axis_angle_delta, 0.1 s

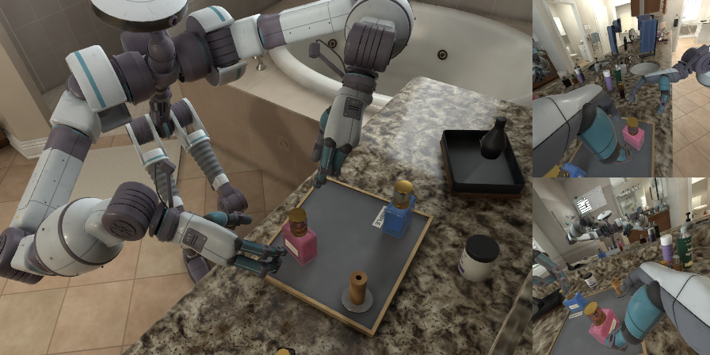R 786 -65 147, -5 80 -60, 100 7 0, 94, tips 21 0 153, 30 115 154, 5 115 154. L 755 100 218, -20 -35 -92, -84 55 -2, 37, tips 21 -19 153, 21 -97 154, 9 -54 93. Camera 1270 -264 809, -65 31 -69, 52 85 -10

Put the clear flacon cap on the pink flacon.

right position: 0.1 -2.0 1.3; rotation: -0.38 0.90 0.20 0.2; gripper: 9.4; thumb: 0.0 -0.1 0.0; index: 0.0 0.0 0.0; middle: 0.0 0.0 0.0
left position: -0.6 1.8 0.3; rotation: -0.41 0.51 0.76 6.6; gripper: 3.7; thumb: 0.0 0.0 0.0; index: 0.0 -0.1 0.0; middle: 0.0 0.0 0.0
